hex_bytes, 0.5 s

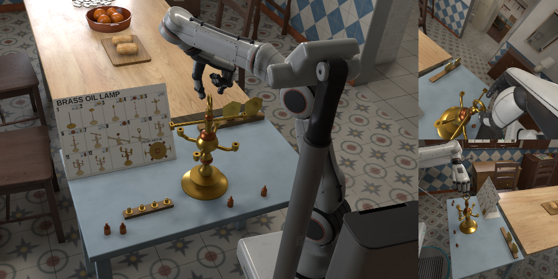R 51 815 1296, 0 100 0, 88 0 48, 26, tips 21 34 177, 22 100 178, 9 62 105, -14 57 94, -30 55 85. Camera 1975, 3 62 79, 100 -5 0

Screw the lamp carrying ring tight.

7FE7F28E2800800800D09800800800800800800800800800800800800800800800
